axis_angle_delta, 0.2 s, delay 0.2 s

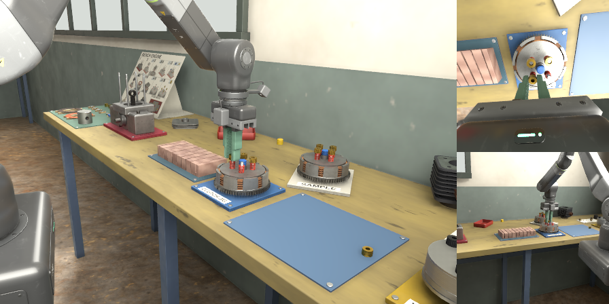R 562 185 87, 0 0 -100, 25 -97 0, 16. Base. Camera 215 -562 360, 39 87 -31, 91 -41 2

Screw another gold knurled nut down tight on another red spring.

position: 0.1 -0.2 0.0; rotation: -0.24 0.08 0.97 0.2; gripper: 3.1
base: 0.0 0.0 0.0
